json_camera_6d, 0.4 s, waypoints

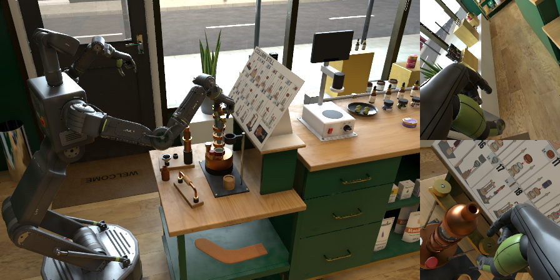R 60 -104 1667, 1 87 49, 81 -30 51, 21, tips 15 21 125, 15 71 125, 6 43 75, -10 40 67, -22 39 59. L -448 -371 2024, 17 81 56, -89 37 -27, 31, tips 15 -15 124, 15 -78 125, 6 -43 74, -10 -40 66, -21 -39 59. Base. Camera 1074, -1 -86 -50
{"right": {"position": [0.060, -0.104, 1.667], "rotation": [-0.589, -0.396, 0.704, 0.808, -0.297, 0.509], "gripper": 0.021, "thumb": [0.015, 0.021, 0.125], "index": [0.015, 0.071, 0.125], "middle": [0.006, 0.043, 0.075], "ring": [-0.010, 0.040, 0.067], "little": [-0.022, 0.039, 0.059]}, "left": {"position": [-0.448, -0.371, 2.024], "rotation": [0.429, 0.455, -0.781, -0.888, 0.370, -0.272], "gripper": 0.031, "thumb": [0.015, -0.015, 0.124], "index": [0.015, -0.078, 0.125], "middle": [0.006, -0.043, 0.074], "ring": [-0.010, -0.040, 0.066], "little": [-0.021, -0.039, 0.059]}, "base": [0.000, 0.000, 0.000]}

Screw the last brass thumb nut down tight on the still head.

{"right": {"position": [0.060, -0.105, 1.665], "rotation": [-0.719, -0.340, 0.606, 0.695, -0.364, 0.620], "gripper": 0.020, "thumb": [0.015, 0.022, 0.124], "index": [0.015, 0.071, 0.125], "middle": [0.006, 0.044, 0.075], "ring": [-0.010, 0.040, 0.065], "little": [-0.021, 0.039, 0.058]}, "left": {"position": [-0.449, -0.371, 2.023], "rotation": [0.429, 0.454, -0.781, -0.888, 0.371, -0.272], "gripper": 0.031, "thumb": [0.015, -0.016, 0.124], "index": [0.015, -0.079, 0.125], "middle": [0.006, -0.044, 0.073], "ring": [-0.010, -0.041, 0.065], "little": [-0.021, -0.039, 0.059]}, "base": [0.000, 0.000, 0.001]}
